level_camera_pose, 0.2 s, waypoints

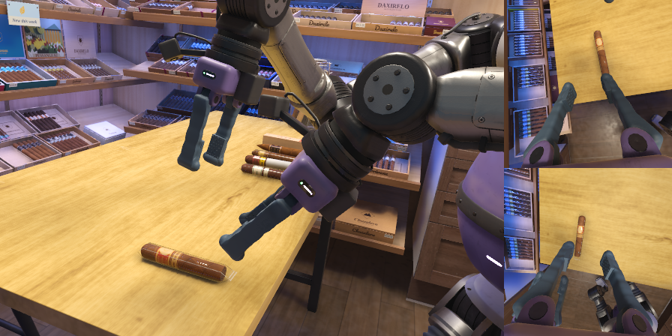R -51 154 495, -23 97 -5, 44 15 89, 46. L 12 205 386, -59 78 21, 32 -1 95, 44. Camera 307, 3 32 95, 100 -9 0
R487539374477597495544515589046 L503551346441578521532499595044

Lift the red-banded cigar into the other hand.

R485533377490599490551514585046 L498554356439575524537500593044
